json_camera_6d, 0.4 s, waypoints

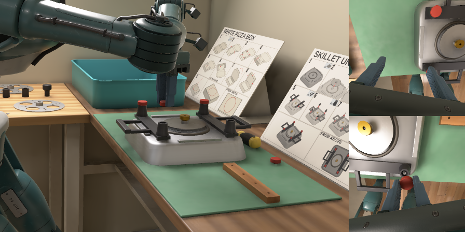R -21 -38 1262, -5 97 25, 60 23 -76, 24. L -29 -161 1513, -5 97 24, 6 25 -97, 80. Base. Camera 1241, 6 -97 -25
{"right": {"position": [-0.021, -0.038, 1.262], "rotation": [0.796, -0.111, 0.595, 0.603, 0.231, -0.763], "gripper": 0.024}, "left": {"position": [-0.029, -0.161, 1.513], "rotation": [0.997, 0.030, 0.074, 0.064, 0.247, -0.967], "gripper": 0.080}, "base": [0.000, 0.000, 0.000]}

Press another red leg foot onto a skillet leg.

{"right": {"position": [-0.024, -0.035, 1.268], "rotation": [0.794, -0.111, 0.598, 0.605, 0.236, -0.760], "gripper": 0.000}, "left": {"position": [-0.029, -0.161, 1.513], "rotation": [0.997, 0.030, 0.074, 0.064, 0.246, -0.967], "gripper": 0.080}, "base": [0.000, 0.000, 0.000]}
